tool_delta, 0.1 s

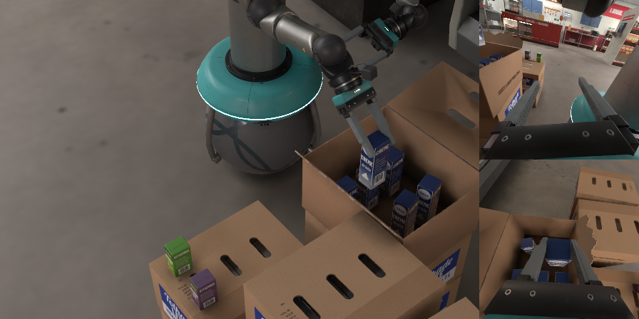R 242 1207 1197, 45 68 -58, -79 0 -61, 46. L 216 1302 1615, -82 12 -56, -57 -29 77, 80. Camera 1843, -3 72 70, 100 5 0

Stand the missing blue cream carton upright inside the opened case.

R489501510500500500493 L500500500
